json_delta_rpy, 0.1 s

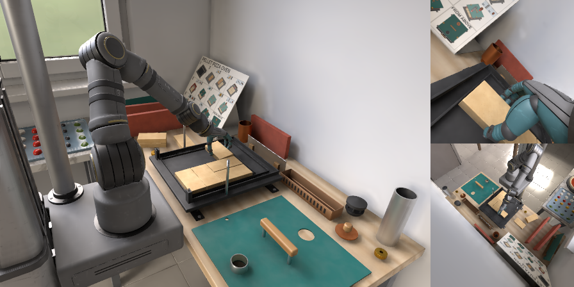R 455 207 63, 13 1 -99, 99 0 13, 51, tips 12 6 104, 18 70 105, 3 70 105. Base. Camera -42 -589 601, 45 75 -48, 87 -50 4

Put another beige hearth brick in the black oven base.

{"arm": {"position": {"x": 0.1, "y": -0.3, "z": -0.9}, "grip": 0.45, "thumb": {"thumb_x": -0.5, "thumb_y": -13.2, "thumb_z": 3.0}, "index": {"index_x": 0.4, "index_y": 8.1, "index_z": 1.0}, "middle": {"middle_x": -0.2, "middle_y": 3.8, "middle_z": 0.9}}}
